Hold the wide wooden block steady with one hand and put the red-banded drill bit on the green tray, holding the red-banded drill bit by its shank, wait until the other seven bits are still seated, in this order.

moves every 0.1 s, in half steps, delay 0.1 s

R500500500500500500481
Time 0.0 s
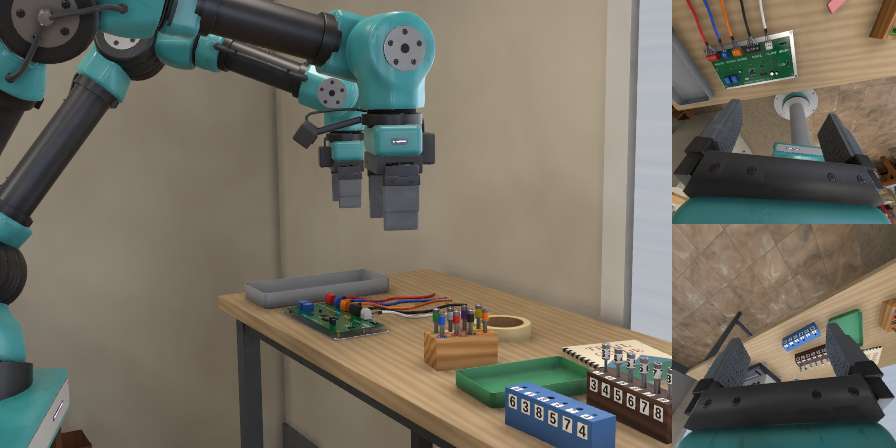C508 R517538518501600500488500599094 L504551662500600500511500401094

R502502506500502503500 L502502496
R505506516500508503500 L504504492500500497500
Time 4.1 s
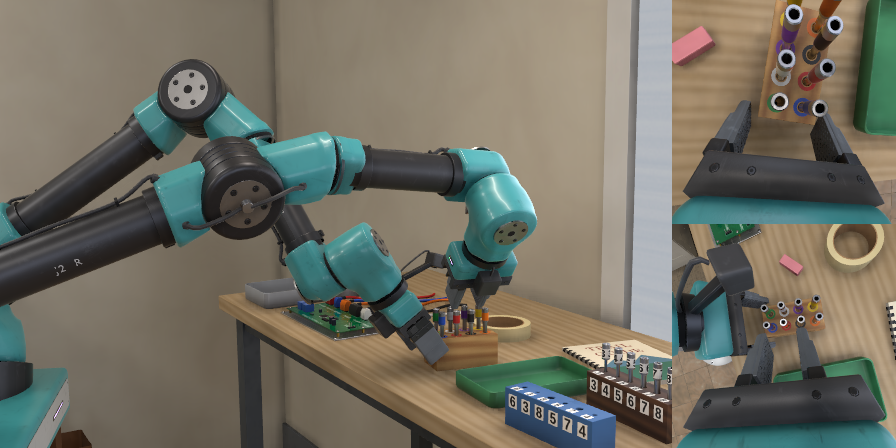C508 R548583603482577562596500527022 L536605609555582516528500404066

L500500500500500500460
L500500500500500500490
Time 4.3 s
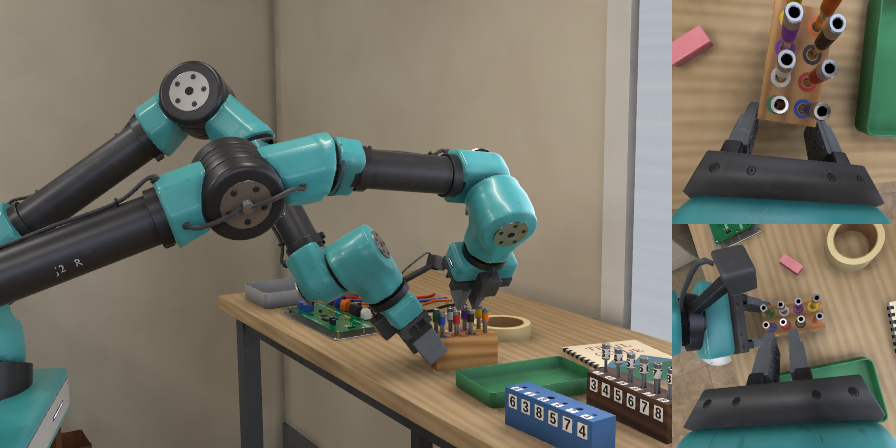C508 R548582603482577562596500527014 L536605609555582516528500404056

L500500500500500500490
L500500500500500500490
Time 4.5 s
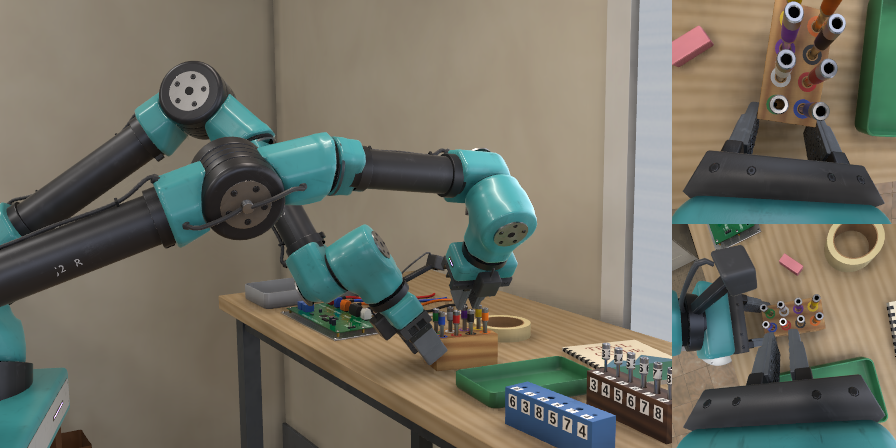C508 R548582603482577562596500527014 L536605609555582516528500404056

hold
hold
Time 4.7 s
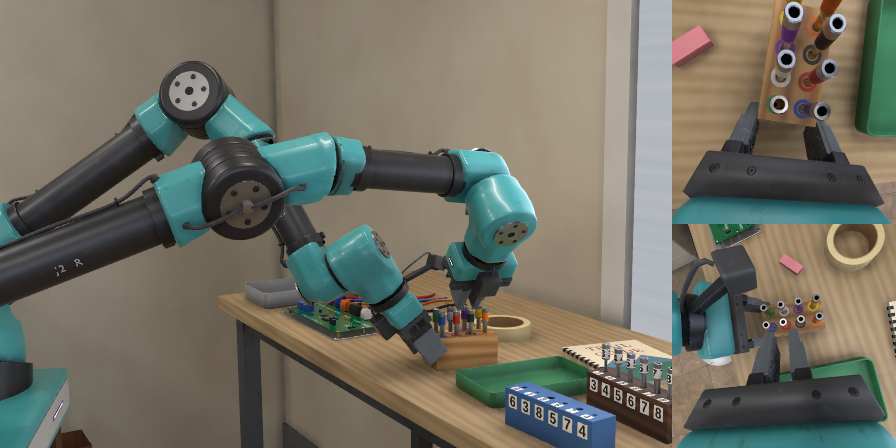C508 R548582603482577562596500527014 L536605609555582516528500404056

R498502507
R495506517
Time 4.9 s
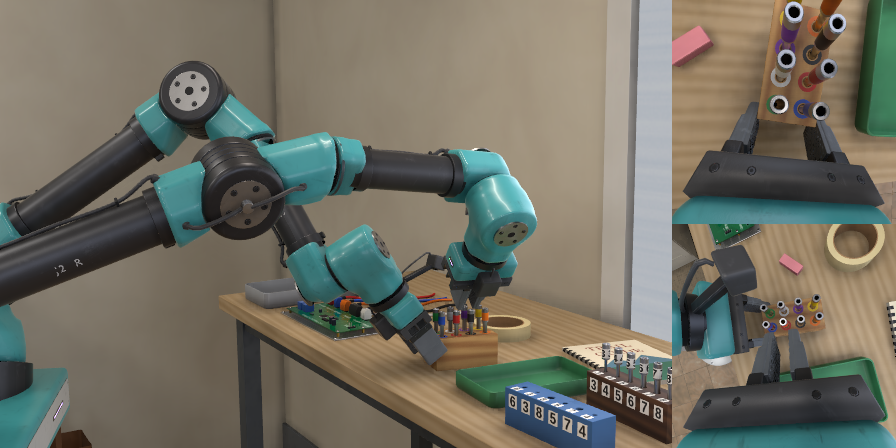C508 R548582603482577562596500527014 L536605609555582516528500404056

R491514530500498500500
R490522536
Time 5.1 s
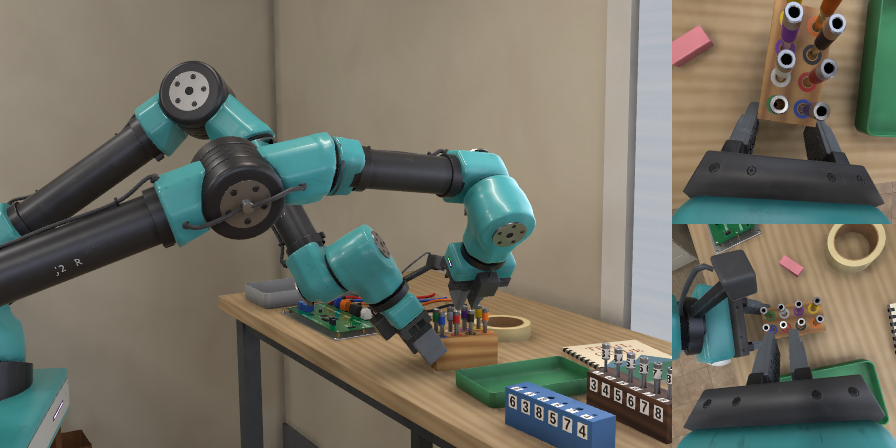C508 R548583606482577562596500527014 L536605609555582516528500404056

R491524530
R493524521
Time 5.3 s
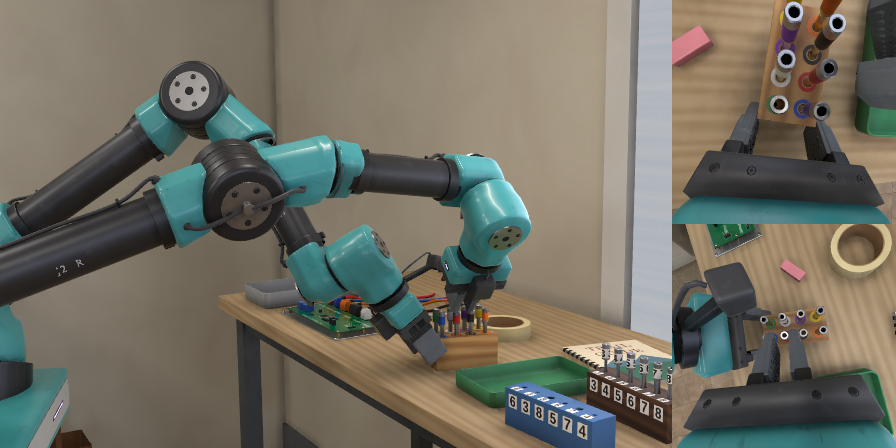C508 R547586610482577562596500528014 L536605609555582516528500404056

R497518513
R498516510
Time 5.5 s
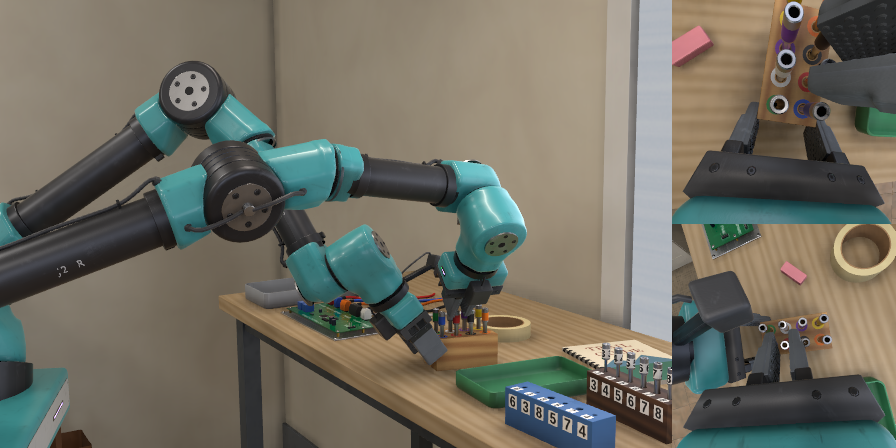C508 R546589612482577562596500528014 L536605609555582516528500404056

R498510507
R500506503
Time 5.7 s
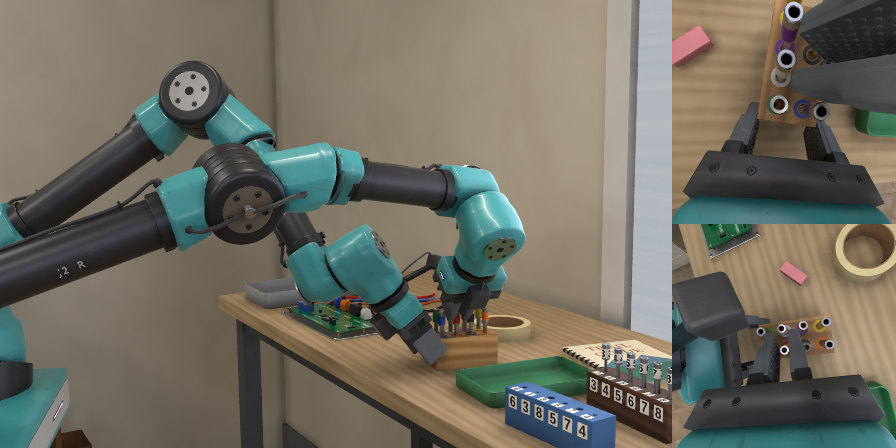C508 R546590613482577562596500528014 L536605609555582516528500404056

hold
R500500500
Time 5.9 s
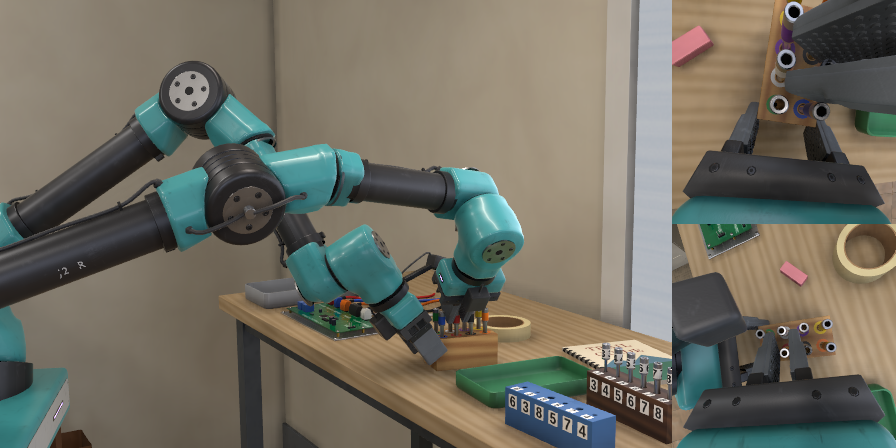C508 R546591613482577562596500528014 L536605609555582516528500404056

R500498500499500498485
hold
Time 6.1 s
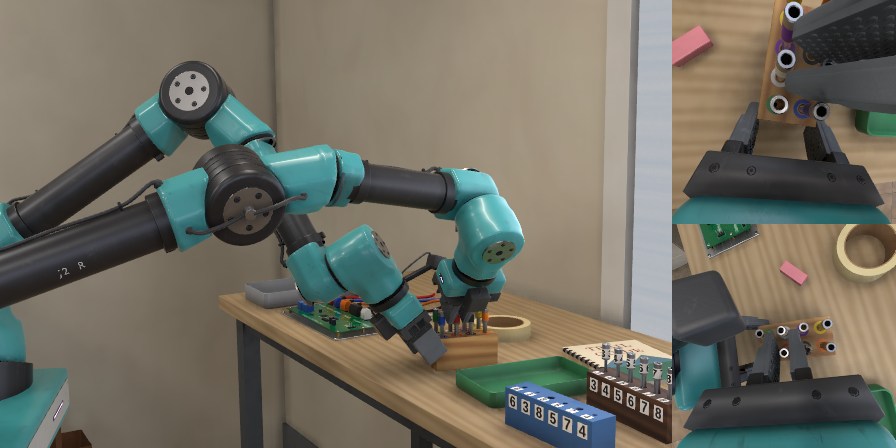C508 R546590613482577562596500528014 L536605609555582516528500404056

R500500500
hold
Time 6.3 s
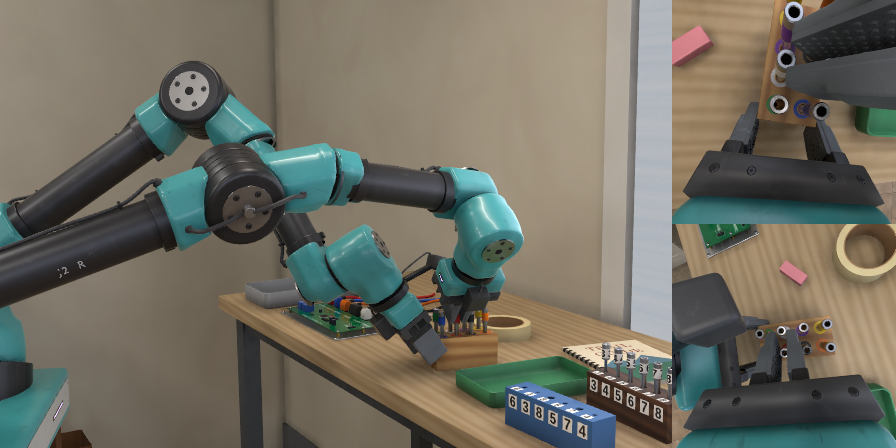C508 R546590613482577561596500528009 L536605609555582516528500404056

hold
hold
R500488500
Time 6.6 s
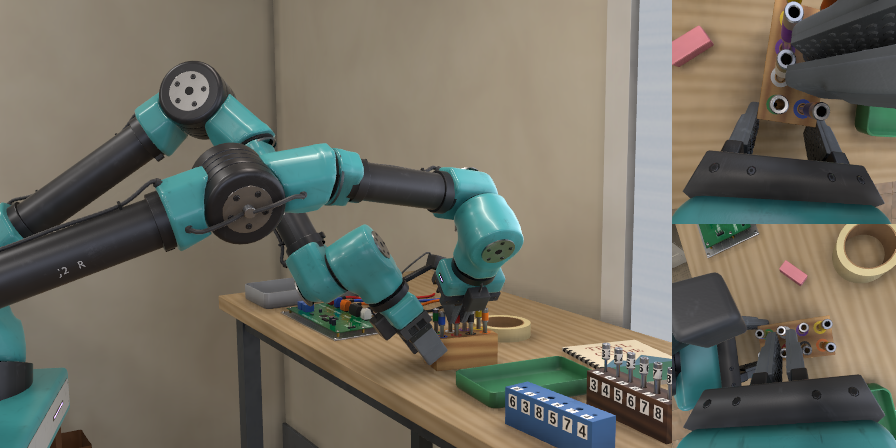C508 R546590613482577561596500528009 L536605609555582516528500404056

R500472500
R500458500
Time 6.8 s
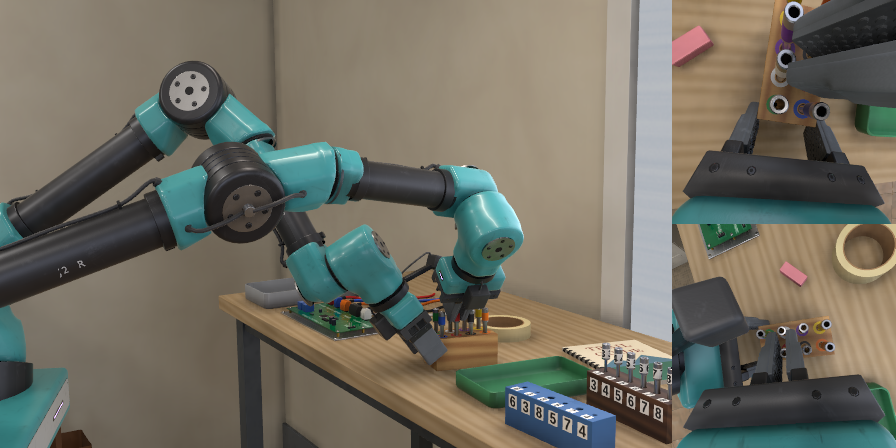C508 R546587613482577561596500528009 L536605609555582516528500404056

R500450500
R500438500
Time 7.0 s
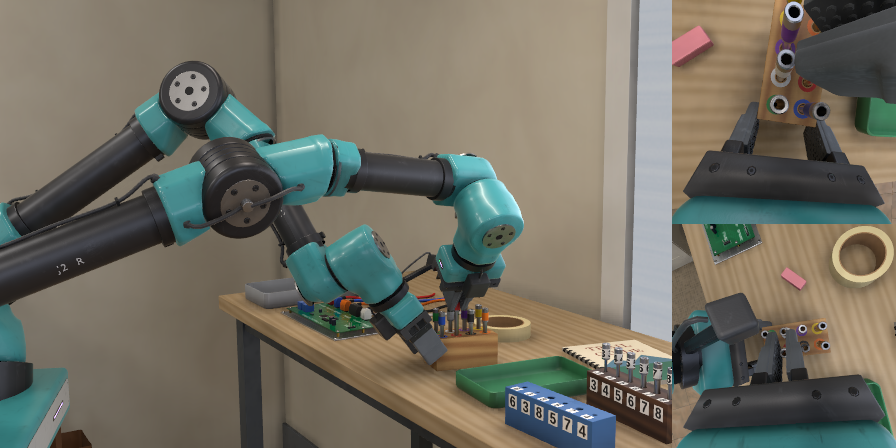C508 R546582613482577561596500528009 L536605609555582516528500404056

R502430499
R506430485496508498500
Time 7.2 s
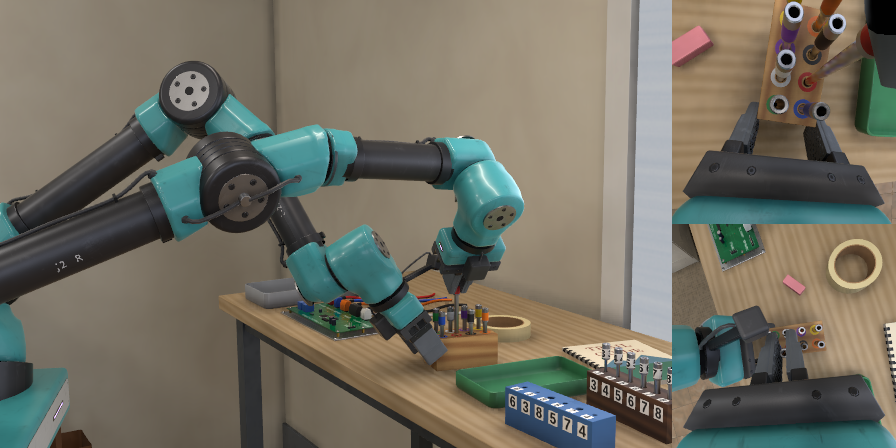C508 R546574613483577561596500528009 L536605609555582516528500404056

R512442470490518498500
R519464454486526498500
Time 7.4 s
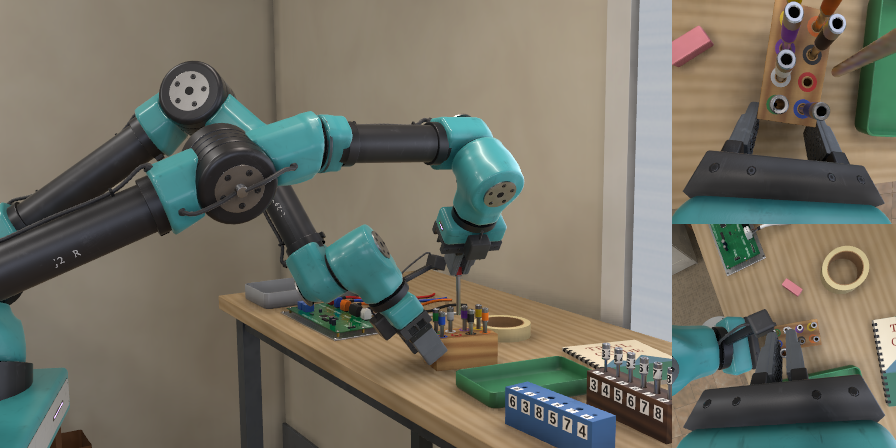C508 R547567609487579560598499521009 L536605609555582516528500404056

R525486442482530499500
R528500436480530498500
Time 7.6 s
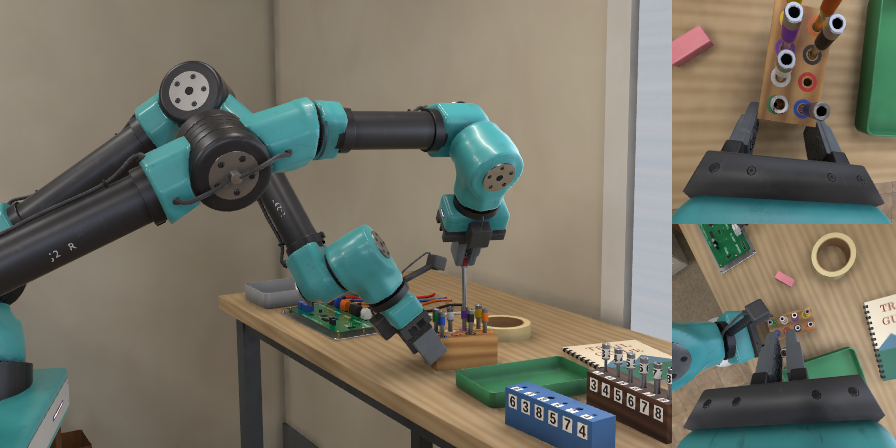C508 R550566603494583555599500510009 L536605609555582516528500404056

R527510437480530498500
R524516437480530501500
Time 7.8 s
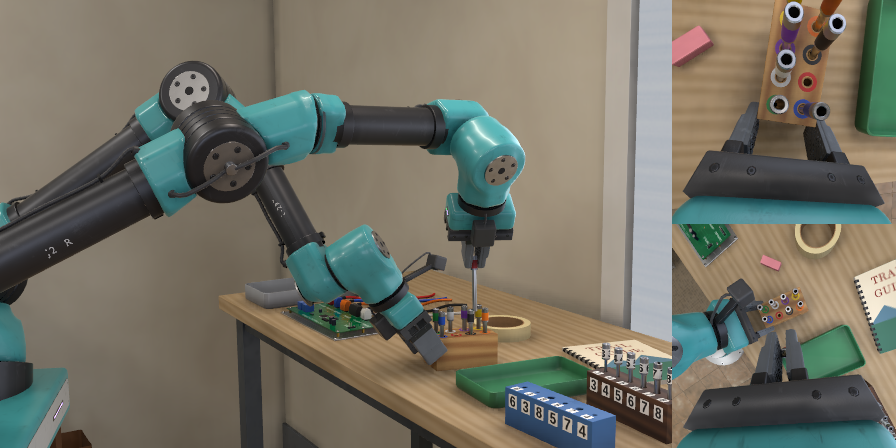C508 R553567596501587549600500499009 L536605609555582516528500404056

R524522440480530501500
R525528442480532503500
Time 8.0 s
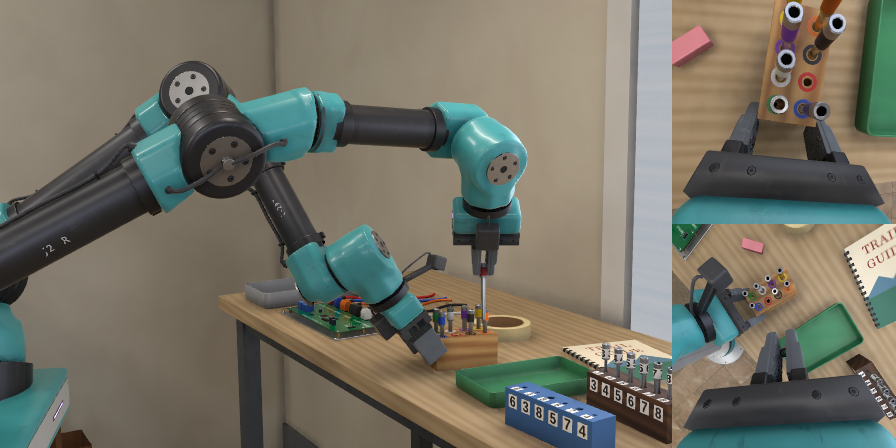C508 R556569589506590542599500487009 L536605609555582516528500404056

R522534444481532505500
R520544448481530505500
